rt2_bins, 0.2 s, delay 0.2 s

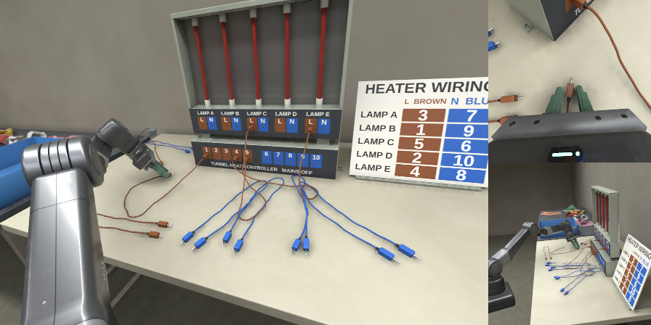R 807 200 19, 24 -47 -85, -89 -46 0, 27. Base. Camera 45 -176 430, 89 8 -45, 5 -99 -9

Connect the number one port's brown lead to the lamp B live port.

0 128 128 128 128 128 128 251 128 128 128
